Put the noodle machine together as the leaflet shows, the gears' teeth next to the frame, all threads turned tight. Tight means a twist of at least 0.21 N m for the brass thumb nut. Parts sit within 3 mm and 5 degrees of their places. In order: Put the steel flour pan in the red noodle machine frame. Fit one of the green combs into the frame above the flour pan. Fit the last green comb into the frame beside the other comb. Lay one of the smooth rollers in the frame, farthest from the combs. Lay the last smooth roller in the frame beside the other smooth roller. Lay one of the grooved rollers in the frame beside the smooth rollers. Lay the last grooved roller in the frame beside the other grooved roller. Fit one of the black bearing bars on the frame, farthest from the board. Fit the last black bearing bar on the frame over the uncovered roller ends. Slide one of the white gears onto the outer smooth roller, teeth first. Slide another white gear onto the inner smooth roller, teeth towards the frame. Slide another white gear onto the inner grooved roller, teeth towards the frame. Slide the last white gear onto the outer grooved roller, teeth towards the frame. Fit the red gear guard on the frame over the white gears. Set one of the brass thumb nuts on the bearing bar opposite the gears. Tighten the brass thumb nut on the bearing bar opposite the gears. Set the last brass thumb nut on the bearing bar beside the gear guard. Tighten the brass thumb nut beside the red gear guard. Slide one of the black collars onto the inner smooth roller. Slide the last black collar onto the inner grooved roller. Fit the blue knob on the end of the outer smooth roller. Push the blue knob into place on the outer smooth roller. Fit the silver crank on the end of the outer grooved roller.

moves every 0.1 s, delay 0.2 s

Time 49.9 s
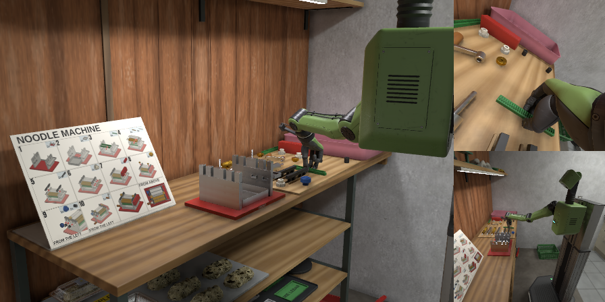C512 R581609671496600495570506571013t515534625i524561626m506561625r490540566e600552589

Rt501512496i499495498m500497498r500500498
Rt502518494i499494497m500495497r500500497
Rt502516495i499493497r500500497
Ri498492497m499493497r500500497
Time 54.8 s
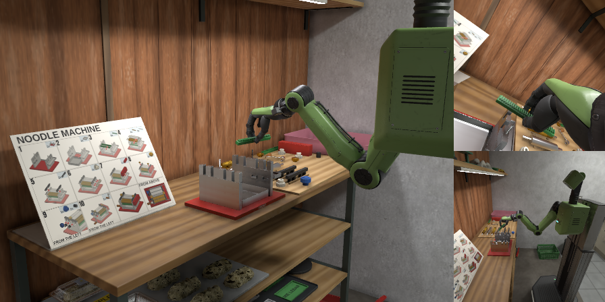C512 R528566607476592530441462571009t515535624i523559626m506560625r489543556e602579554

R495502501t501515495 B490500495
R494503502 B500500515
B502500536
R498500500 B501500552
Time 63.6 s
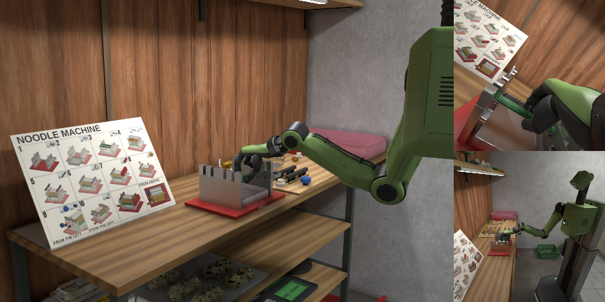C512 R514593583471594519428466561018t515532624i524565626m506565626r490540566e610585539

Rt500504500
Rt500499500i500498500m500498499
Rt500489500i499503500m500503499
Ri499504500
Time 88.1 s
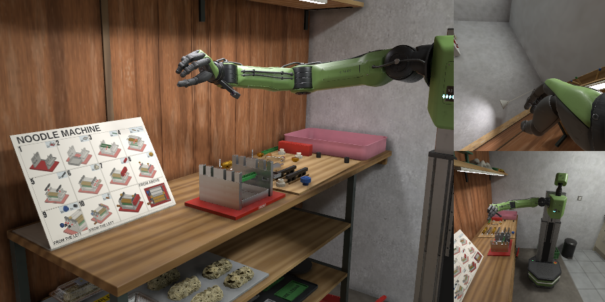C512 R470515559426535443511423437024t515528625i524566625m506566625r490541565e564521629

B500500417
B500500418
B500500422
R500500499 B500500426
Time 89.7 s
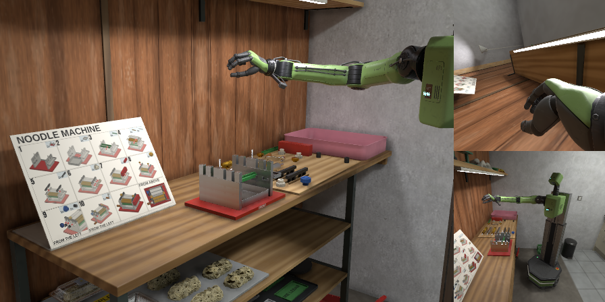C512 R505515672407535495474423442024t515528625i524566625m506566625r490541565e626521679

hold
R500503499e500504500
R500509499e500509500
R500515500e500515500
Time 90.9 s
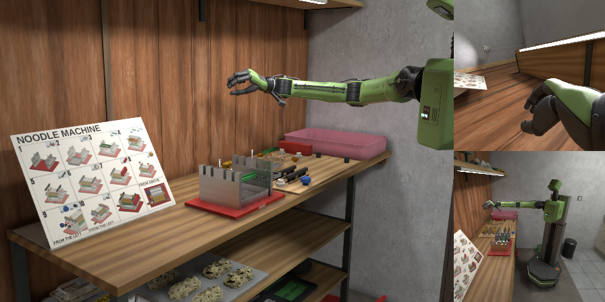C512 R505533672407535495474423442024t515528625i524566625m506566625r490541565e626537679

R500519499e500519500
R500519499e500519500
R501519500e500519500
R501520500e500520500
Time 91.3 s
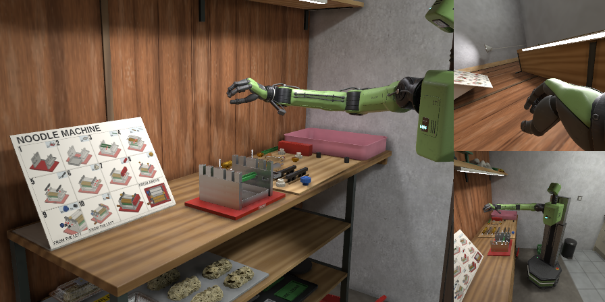C512 R505540672407535495474423442024t515528625i524566625m506566625r490541565e626545679

R500520500e500521500
R500521500e500522500
R500522499e500523500
R500523500e500523500
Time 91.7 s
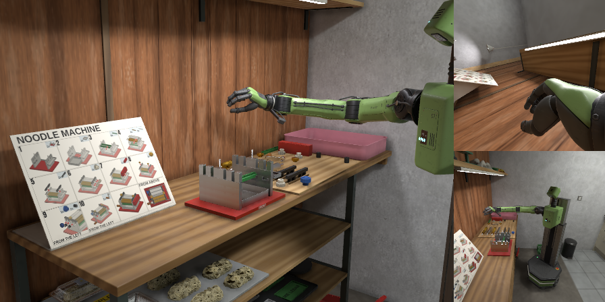C512 R505550672407535495474423442024t515528625i524566625m506566625r490541565e626554679

R500522500e500522500
R500521500e500521500
R500518499e500519500
R500515499e500517501
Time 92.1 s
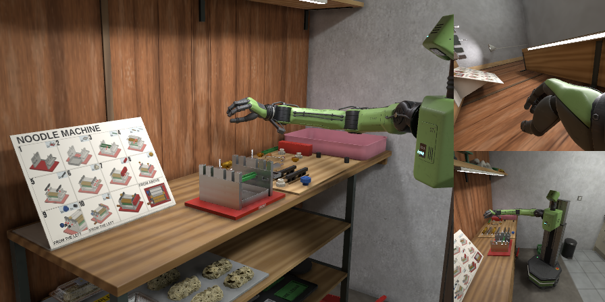C512 R505560672407535495474423442024t515528625i524566625m506566625r490541565e626564679

R500509500e500512501
R500504500
hold
hold
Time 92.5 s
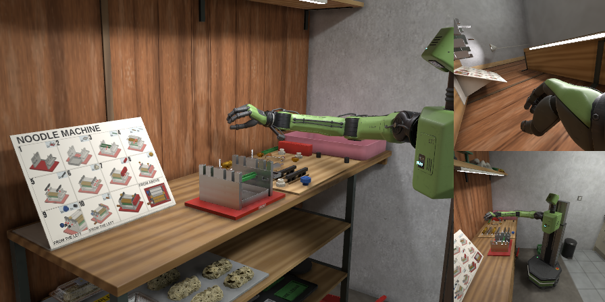C512 R505565672407535495474423442024t515528625i524566625m506566625r490541565e626571679

R502511510498501496500
R503521522496503491500
R507530533493505487500
R510535540492507484500
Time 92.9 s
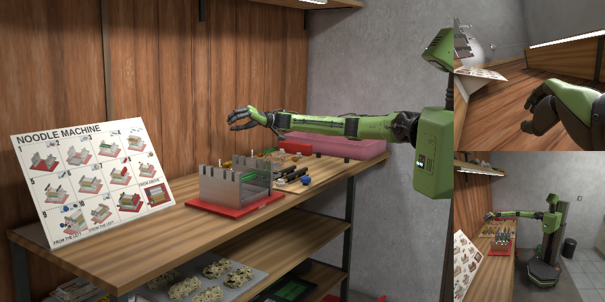C512 R505568675408539495470423444024t515528625i524566625m506566625r490541565e626571679

R516540549490509481500
R522542557489511478500
R528540563488514477500
R533534564488516478500
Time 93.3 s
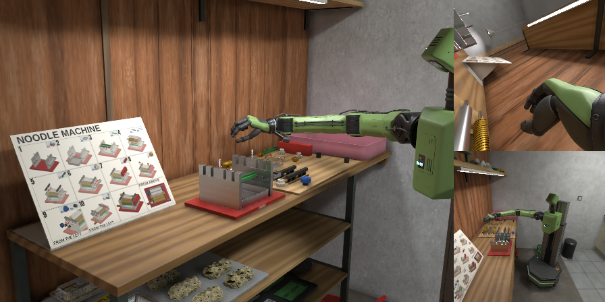C512 R511584693420560498446427458024t515528625i524566625m506566625r490541565e628567680

R537525566488518478500
R541517567488521479500
R543505567489524480500
R543494564490526481500
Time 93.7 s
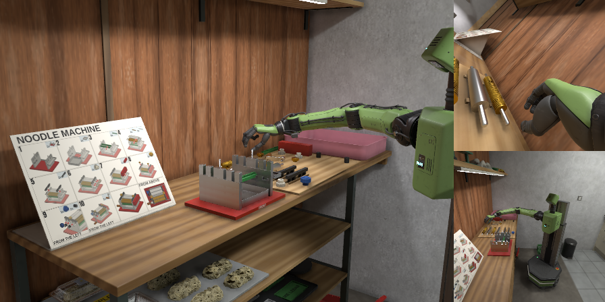C512 R527598721443582502419443487024t515528625i524566625m506566625r490541565e628559681

R537481557492527483500
R530472547494527487500
R520468535496524491500
R512468524498520494500
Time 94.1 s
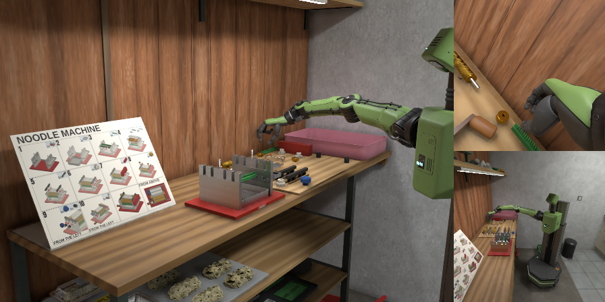C512 R545595747466594506410466527024t515528625i524566625m506566625r490541565e623551679

R504472514499516496500
R500478507500512497500
R499488503
R500496501500502500500
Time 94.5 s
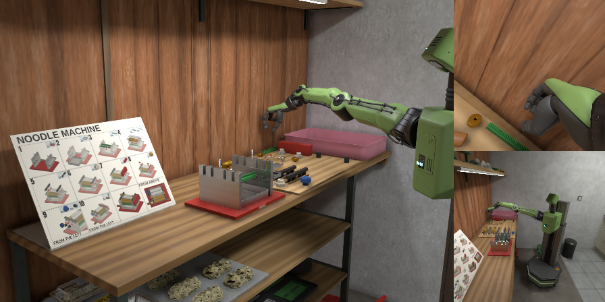C512 R550582756476597510418474551024t515528625i524566625m506566625r490541565e614549676

hold
hold
hold
hold
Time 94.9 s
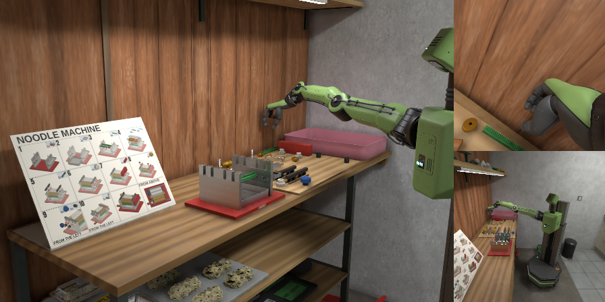C512 R550580756477597511420475554024t515528625i524566625m506566625r490541565e612549675

hold
hold
R501500500
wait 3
R500512501500500499500
R501525502500501498500
R502536504501502497500
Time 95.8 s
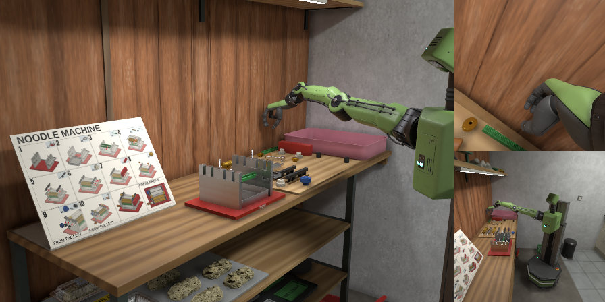C512 R550580756477597511420475554024t515528625i524566625m506566625r490541565e612549675

R502538504501502498500
R501535502502502499500
R501529502502502499500
R501525501502502500500
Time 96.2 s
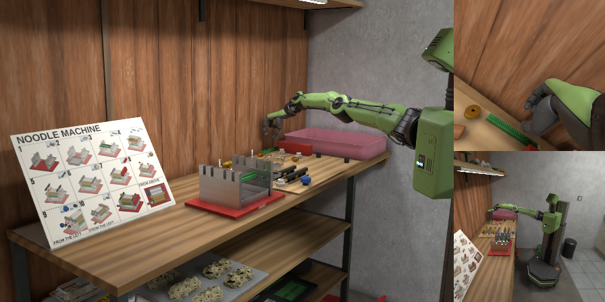C512 R550592758480597512420477556024t515528625i524566625m506566625r490541565e614551676

R500523500
R500518499501501501500e505503502
R500513499501502501500
R500506499
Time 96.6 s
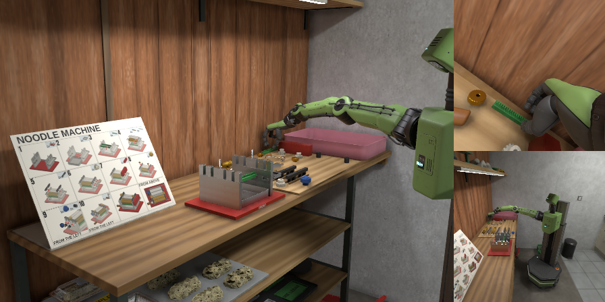C512 R551604758481597515421476557024t515528625i524566625m506566625r490541565e616554677

hold
hold
Rt500502500i500497500m500497500
Rt500504500i500496500m500496500
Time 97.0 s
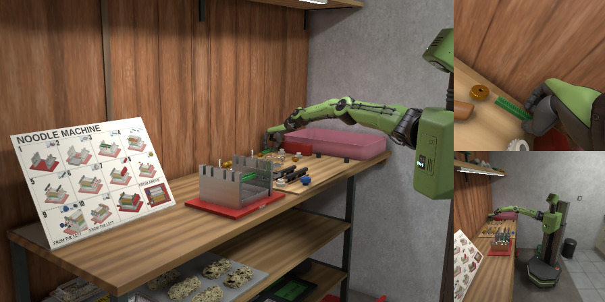C512 R551608758480597516423474558022t515530624i524566625m506566625r490541565e617554678

Ri500496500m500496500
Rt500503500i500496500m500496500
Rt500502500i500496500m500496500
Rt500502500i500496500m500496500
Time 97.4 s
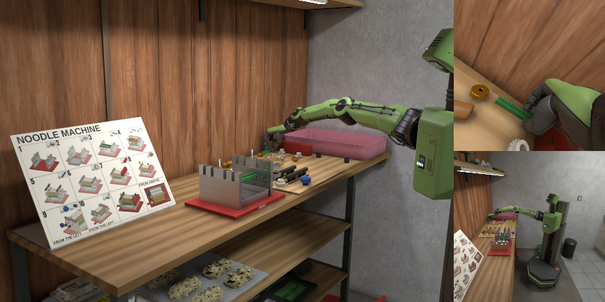C512 R551608758480597516423475558016t515532624i524563625m506563625r490541565e617554678

Rt500499500i500499500m500501500
Rt501505499i499498499m500498499r500500499
Rr500500498
Rt501506499i499497499m500497499r500500497
Rm500497499
hold
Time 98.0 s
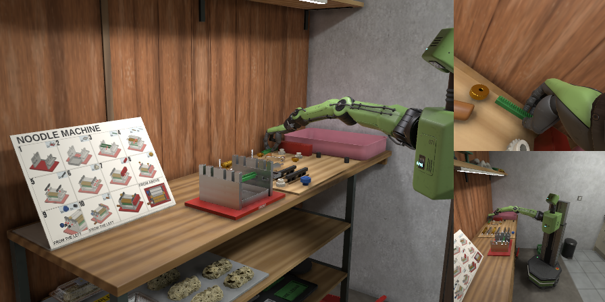C512 R551608758480597516423475558010t515535624i523560625m506560625r490541564e617554678

Rr500500499
R500500500
R500490500499498499500
R499476501499497498500
R499462501t500506498i500496499m500496499
R500455500499499499500t500508498r500500499
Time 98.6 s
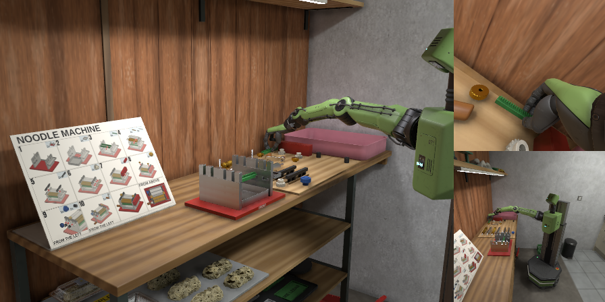C512 R551607758481597515422475558009t515535624i523559625m506559625r490541562e617553678

R500457499t500509497i500495499m499495498
R500462499500500500500t500510497r500501498
R500469499501500501500t501512496i499494498m499494497
R500476500501501501500
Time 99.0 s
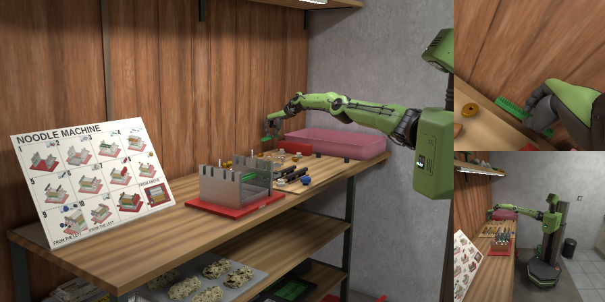C512 R551590759482597514421477556008t515535624i524559625m506559625r490541561e613552676

R500486500t501514495i499493497m500493497r500500499
hold
R500500500t501516494i499493498m500492497r500501498
hold
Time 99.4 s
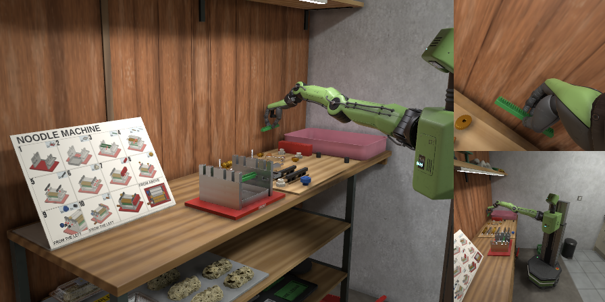C512 R551580758481597515421476557007t515536624i524558625m506559625r490542559e611551674

Rt502518493i498491497m499491496r500501498
hold
hold
R496506489495495501500
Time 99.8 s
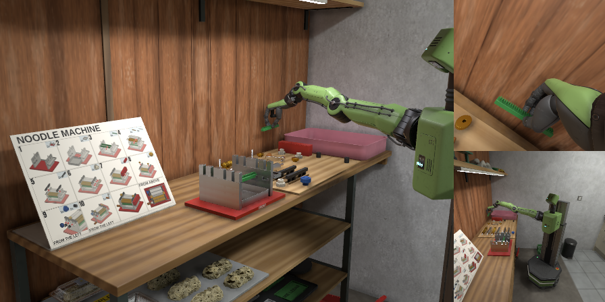C512 R551580758481597515421476557007t515536624i524558625m506559625r490543557e611551674

R492512476489490502500
R487515463485485503500
R483514453483481505500
R480508441482476507500
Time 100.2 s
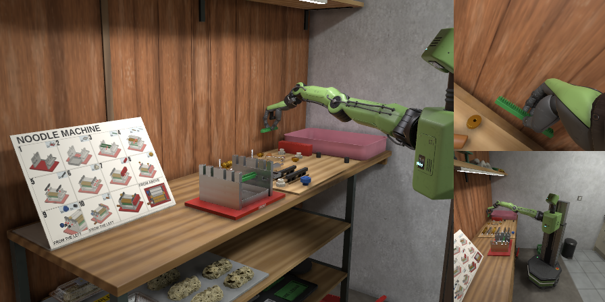C512 R549583753479598507418479553007t515536624i524558625m506559625r490543557e612549675

R479501431482473509500
R481491426483471511500
R484484423485470512500
R489476425487470514500
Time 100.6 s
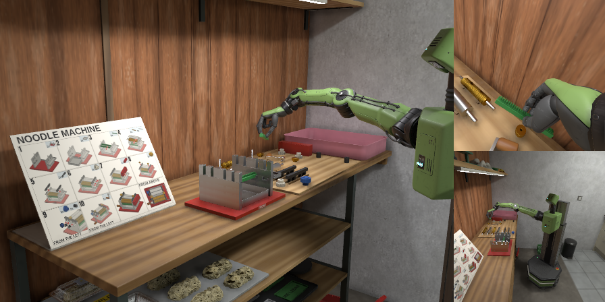C512 R541586729473593475406481529007t515536624i524558625m506559625r490543557e617545677

R494470427489470515500
R499469435491473514500
R504469442493476513500
R507472452495479512500
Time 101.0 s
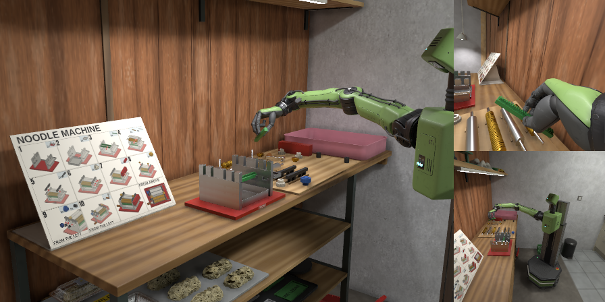C512 R535577697474580447407465492007t515536624i524558625m506559625r490543557e622544678

R508476461496483511500
R508481470497487509500
R507485478498490507500
R504491488499494504500
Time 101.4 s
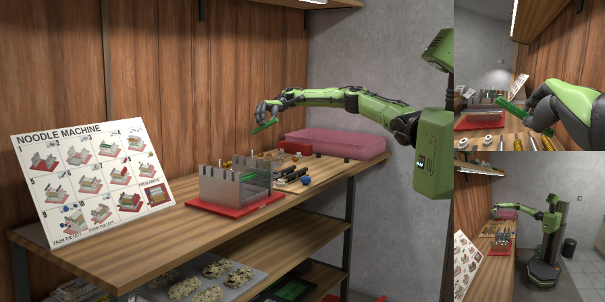C512 R537565675479572434421448468007t515536624i524558625m506559625r490543557e625543679

R502497495
hold
hold
hold
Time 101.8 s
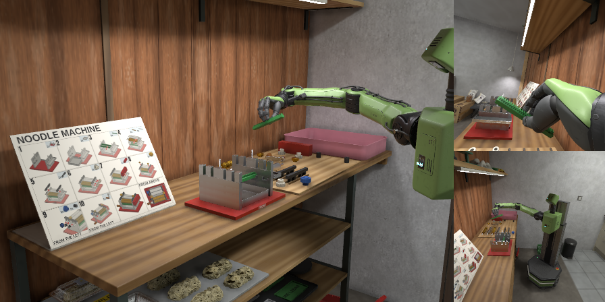C512 R539561669481570431428442462007t515536624i524558625m506559625r490543557e626544679

R500495500e500496500
R500488500e500488500
R500479500e500480500
R500474499e500476500
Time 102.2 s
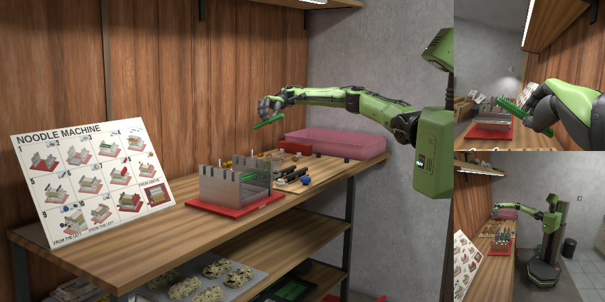C512 R539560669481570431428442462007t515536624i524558625m506559625r490543557e626543680

R500473499e500476500
R500477500e500478500
R500479500e500479500
R500479500e500479500
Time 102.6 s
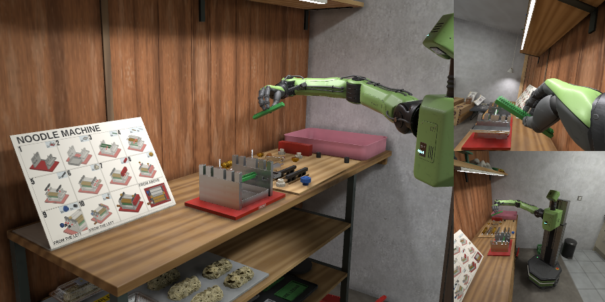C512 R539550669481570431428442462007t515536624i524558625m506559625r490543557e626534679

R500480500e500480500
R500484500e500482500
R500492500e500489501
hold
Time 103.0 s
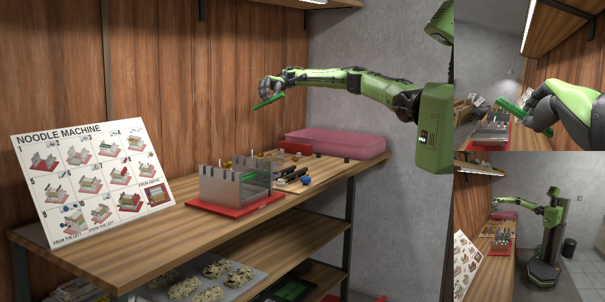C512 R539540669481570431428442462007t515536624i524558625m506559625r490543557e626525679

hold
hold
R500498499
hold
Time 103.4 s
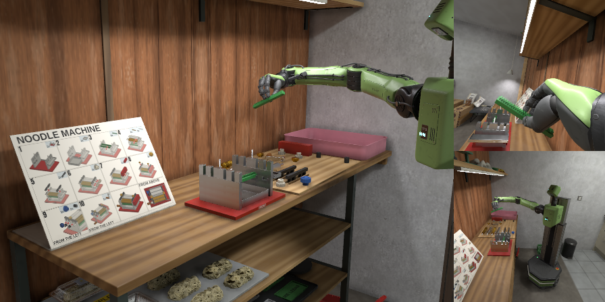C512 R539540670481570431428442462007t515536624i524558625m506559625r490543557e626522680

B500500504
B500500513
B500500526
R499500498 B500500538
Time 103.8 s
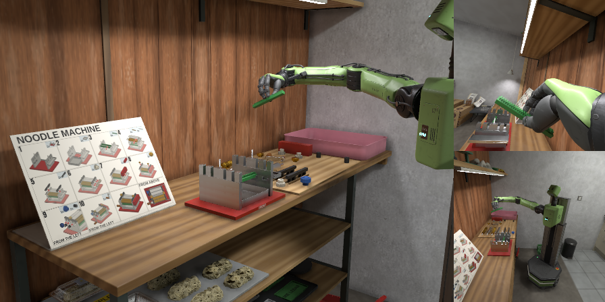C512 R539539669482570431428442461007t515536624i524558625m506559625r490543557e626522679

Rt501518494r500500499 B500500548
B500500557
R500499499 B500500565
R500499498 B500500571
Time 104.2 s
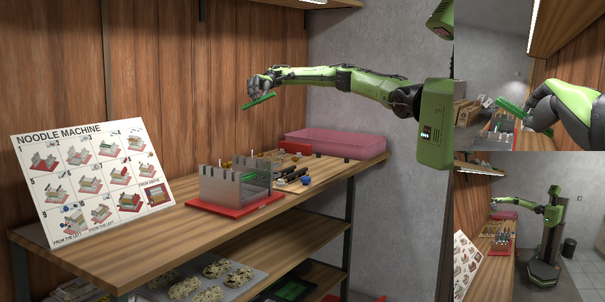C512 R526539652490570429433442453007t515536624i524558625m506559625r490543556e614522674

B500500576
B500500579
B500500581
B500500581
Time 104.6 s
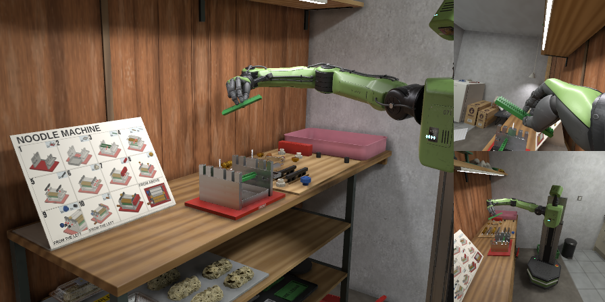C512 R510539619506570428445442440007t515536624i524558625m506559625r490543556e592522660

B500500579
B500500575
B500500570
B500500563
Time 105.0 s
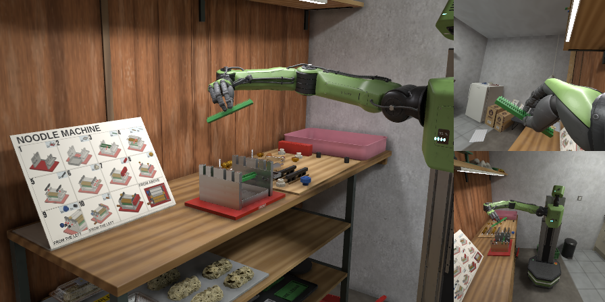C512 R501539579522570432460443429007t515536624i524558625m506559625r490543556e570522638

B500500554
R500500501 B500500544
B500500534
B500500523
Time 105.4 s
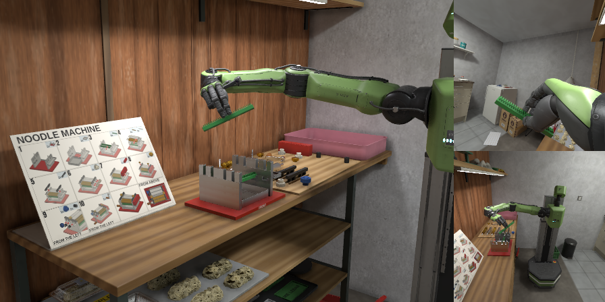C512 R500539551533570436472443423007t515536624i524558625m506559625r490543556e557522618

R500499501 B500500511
R500499502
hold
hold
